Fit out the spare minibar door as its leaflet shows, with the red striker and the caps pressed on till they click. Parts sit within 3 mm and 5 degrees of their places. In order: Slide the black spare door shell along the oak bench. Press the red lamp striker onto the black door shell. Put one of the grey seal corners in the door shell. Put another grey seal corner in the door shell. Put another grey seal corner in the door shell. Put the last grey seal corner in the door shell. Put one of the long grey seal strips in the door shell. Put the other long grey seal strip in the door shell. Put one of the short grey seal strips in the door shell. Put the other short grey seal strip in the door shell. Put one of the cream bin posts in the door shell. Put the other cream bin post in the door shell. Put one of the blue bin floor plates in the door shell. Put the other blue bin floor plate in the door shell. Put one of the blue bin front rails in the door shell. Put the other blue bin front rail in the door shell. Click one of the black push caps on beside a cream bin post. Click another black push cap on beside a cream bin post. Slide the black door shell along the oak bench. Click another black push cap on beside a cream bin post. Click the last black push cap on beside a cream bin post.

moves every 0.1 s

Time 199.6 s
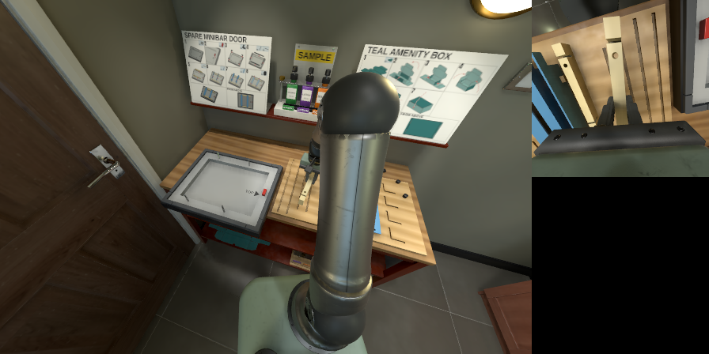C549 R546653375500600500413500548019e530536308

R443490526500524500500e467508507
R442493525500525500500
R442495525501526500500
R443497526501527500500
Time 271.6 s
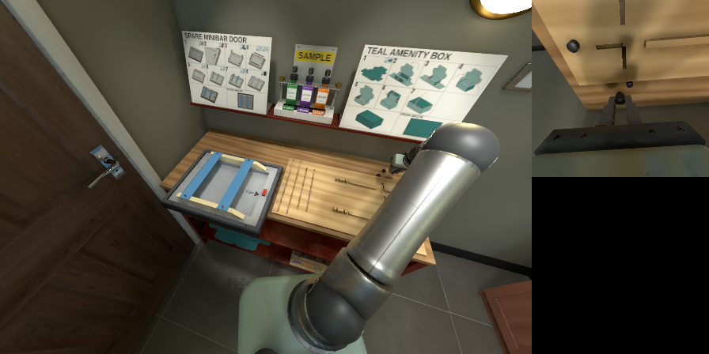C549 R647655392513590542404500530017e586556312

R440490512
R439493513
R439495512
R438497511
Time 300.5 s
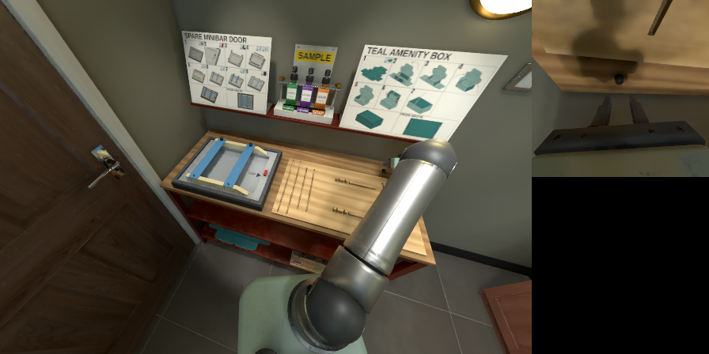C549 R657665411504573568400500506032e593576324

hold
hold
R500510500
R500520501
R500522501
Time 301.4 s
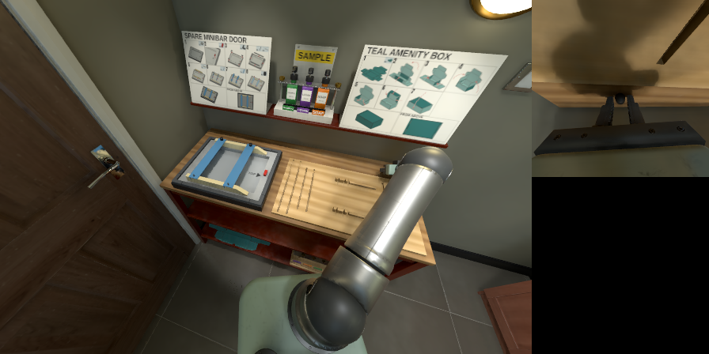C549 R657675411505573568400500507023e596581324

hold
hold
R500500501500500500477
hold
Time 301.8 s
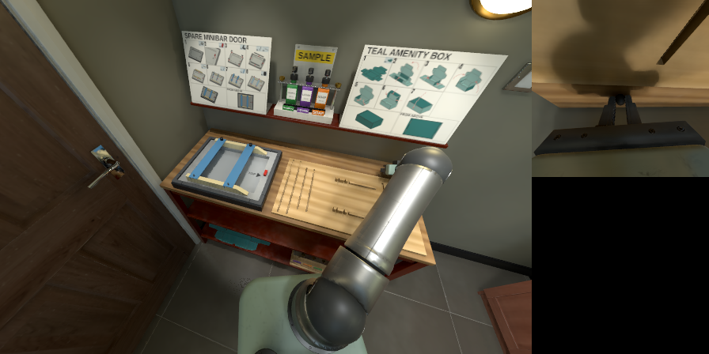C549 R657675411505573568400500507017e596581324

R500501500
hold
R500499500
R500494500
R499488498
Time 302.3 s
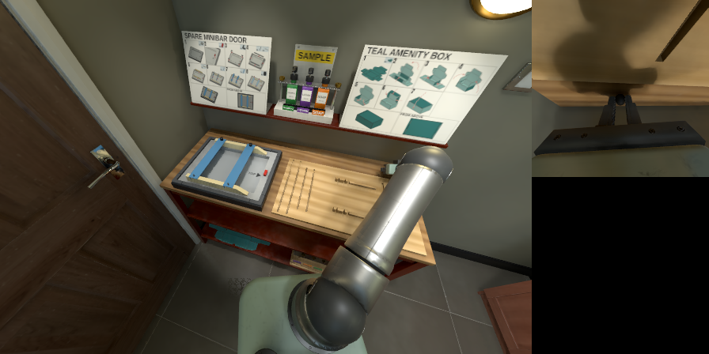C549 R657674411505573568400500507017e596581324

R496485490
R491485480498500500500
R482486470492499501500
R473487464485499501500
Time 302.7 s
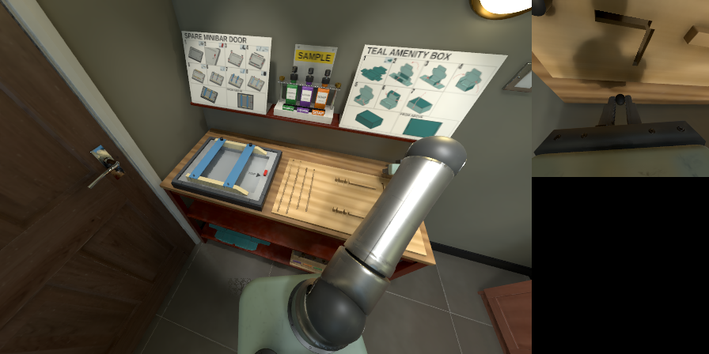C549 R653668403504576564400500506017e591570321

R469491465478500502500
R469496468473500502500e453488522
R470500470471500502500e455498526
R471500470471500502500
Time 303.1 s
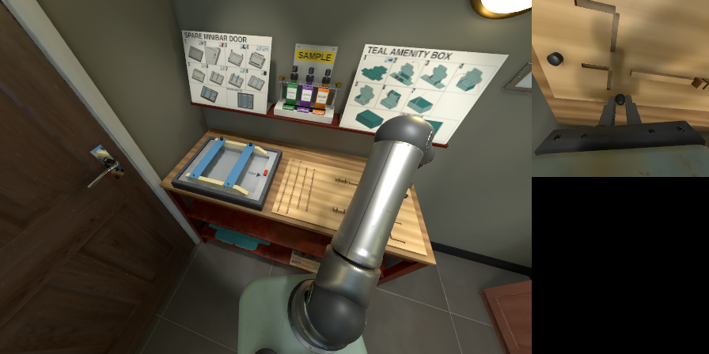C549 R638665386501596528400500506017e573562328

R473500469471500502500
R472501469471500501500
R470502467471500501500
R470502465472500502500
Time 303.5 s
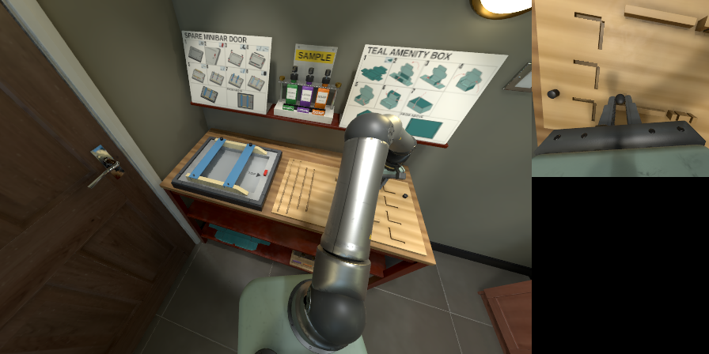C549 R625666372499599486400500506017e560565335

R471503466475500501500
R473506469479500501500e476512513
R478511475484500501500
R485514483489500501500
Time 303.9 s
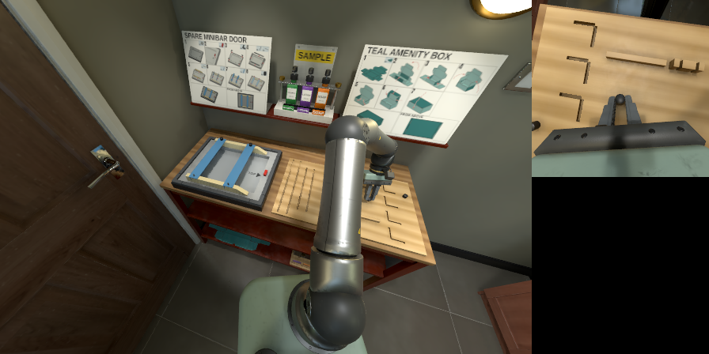C549 R614669360498591459400500506017e550570341

R493513491
R498510497
R500506500
hold
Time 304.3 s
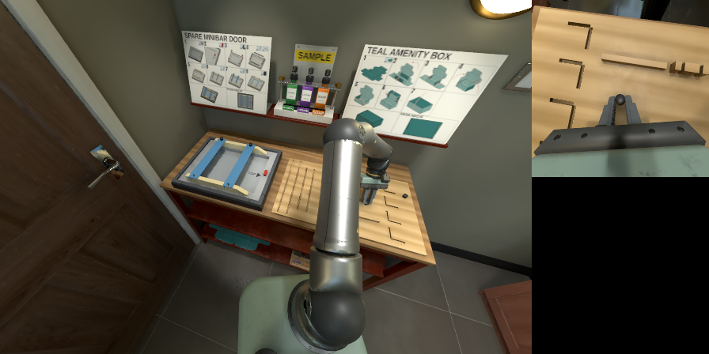C549 R613673358497590457400500506017e550572342

hold
R500500500500500500510
hold
hold
hold
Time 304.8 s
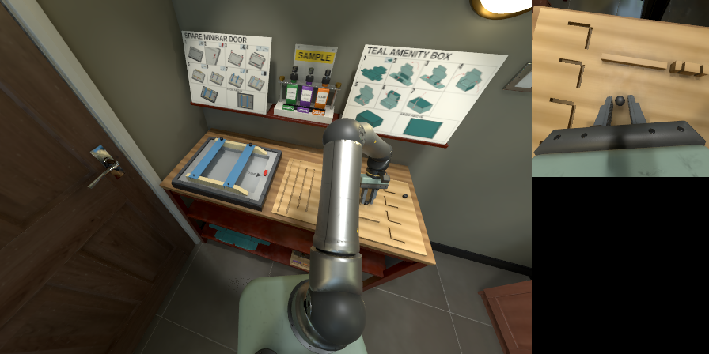C549 R613673358497590457400500506027e550572342

R500498500
R500490500
R500482500501501499500
R499480500506505499500
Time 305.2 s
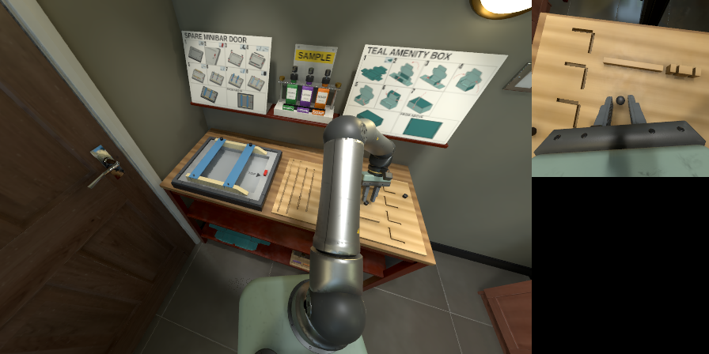C549 R613668358497591458400501508027e549570341

R499482500511510499507
R500489500515514498500
R499497502517515497500
R500500501516514496500
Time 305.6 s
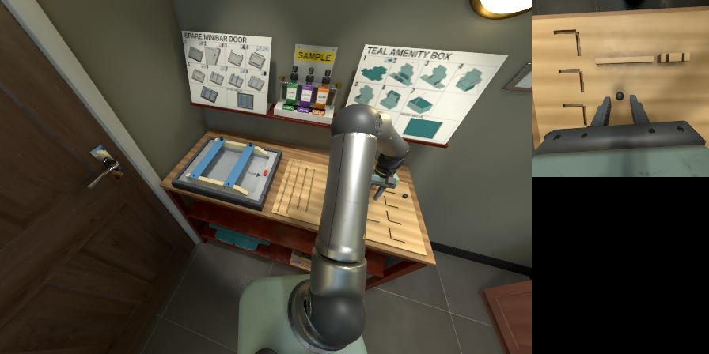C549 R613664359495598482404500528034e549559333

R501500501514512495500
R501500501511510496500e495488490
R500500500508508497500
R500500500506506498500
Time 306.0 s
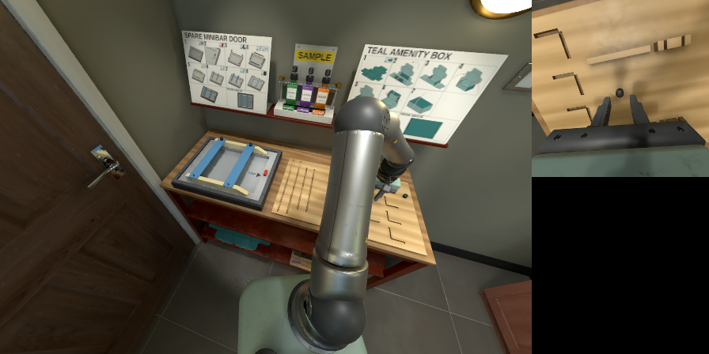C549 R613664359498600496409500541034e548553328

R500499500504504498500
hold
R500500500
hold
hold
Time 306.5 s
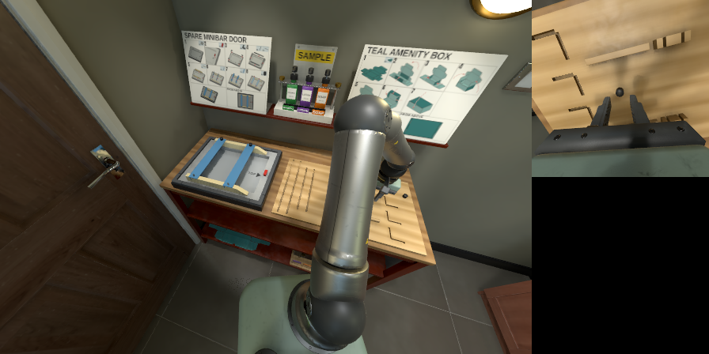C549 R613664359500600500410500544034e547551327

hold
R501510499
R501519498
R501520499
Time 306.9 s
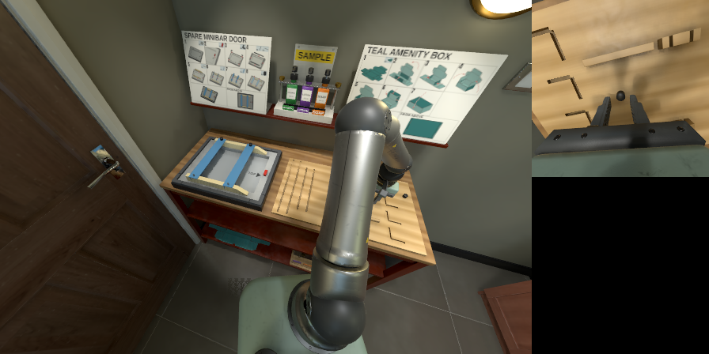C549 R613669358500600500410500544034e549553329

R500516500
R500512500
R499508500500500500489
R500503500
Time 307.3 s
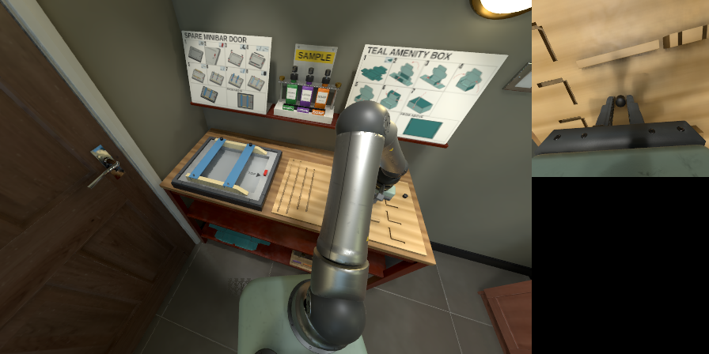C549 R613674358500600500410500544023e550556331

R500501500501500500477
R500500500
R500499500500500500500
R500494500
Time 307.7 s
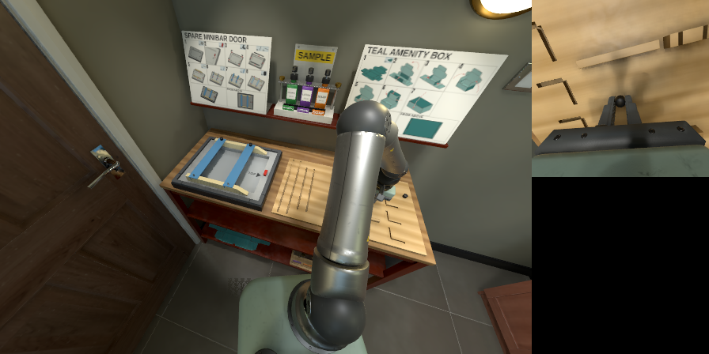C549 R613673358500600500410500544017e551556330

R499487500
R496478501
R489472502
R472470504e472482485
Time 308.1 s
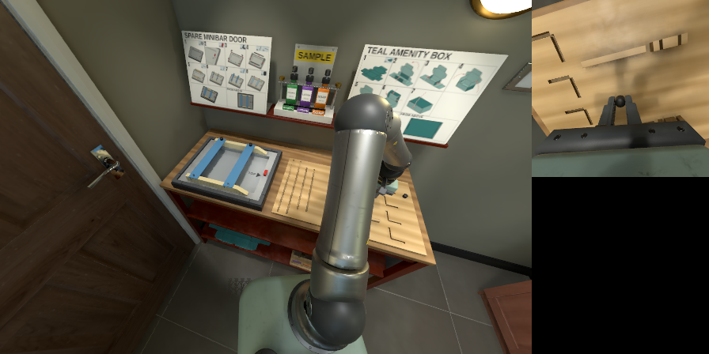C549 R609663359500600501410500544017e547550326

R454472507500499500500
R443478510
R439484510499499500500
R436490510499498500500e464488481
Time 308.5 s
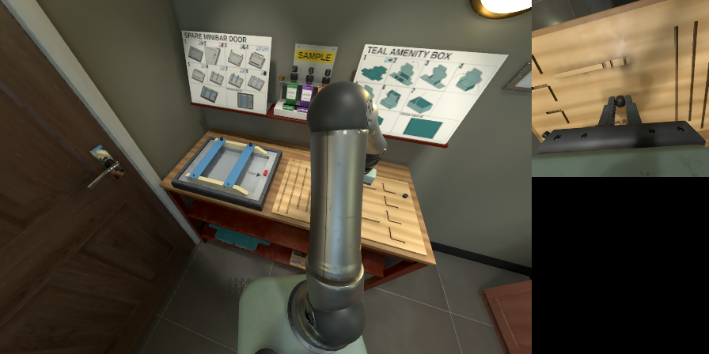C549 R584654363501600500410501543017e530542317

R435493510e466491482
R435496511500499501500e469494483
R436498511500498501500e471497484
R435499511e472499485
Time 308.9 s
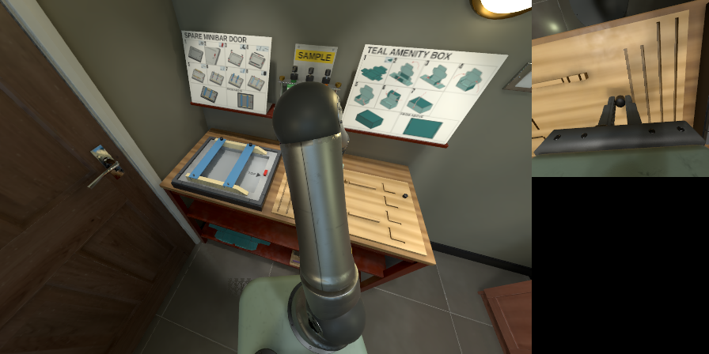C549 R555652368501600500408500540017e515539309

R435500510500499500500e473500487
R435500510500498500500e473502489
R435500511500498501500e474505490
R435500511500498501500e474507492
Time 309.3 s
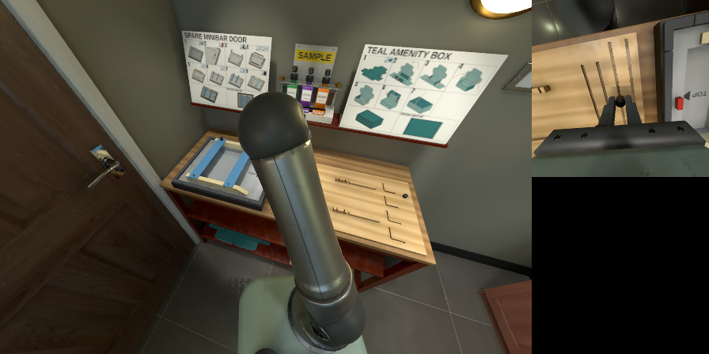C549 R526652373500600500408500538017e503540304

R436500510e474508493
R436500511500498500500e474510494
R435500511e474513496
R435500510500498501500e475514497
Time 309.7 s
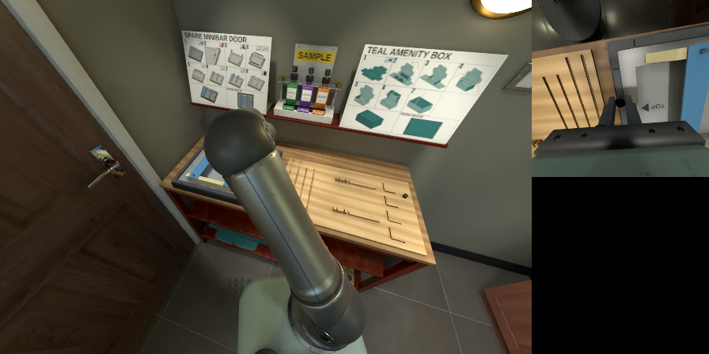C549 R500652377501600500407501536017e491545301

R435500510e475516498
R435501510500498500500e475518500
R435501511e476520501
R436500511501499501500e477523503
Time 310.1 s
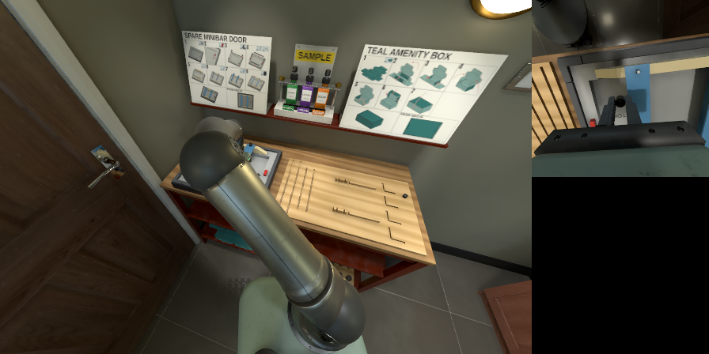C549 R467652382501600500406501534017e480553301

R435500511501498501500e477525505
R436500511e479528508
R437501510500499501500e481531511
R441501509500498501500e483533513
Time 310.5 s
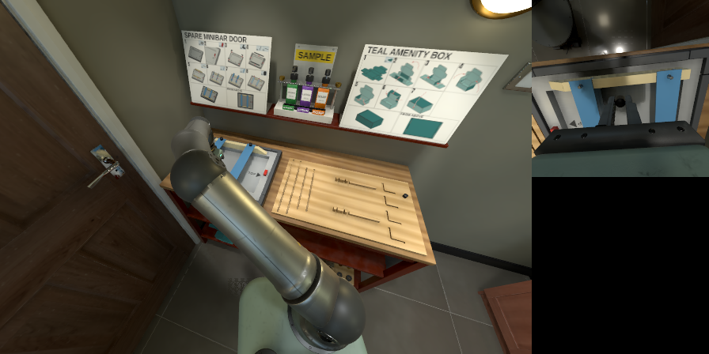C549 R442652386501600500405501532017e470566304

R446500509
R456500508
R466500506
R476500505
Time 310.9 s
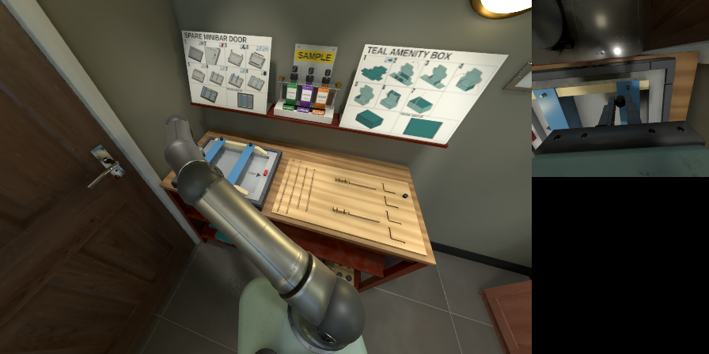C549 R421652389500600500405500530017e465580311

R485500504
R493500502
R498500500500499500500
hold
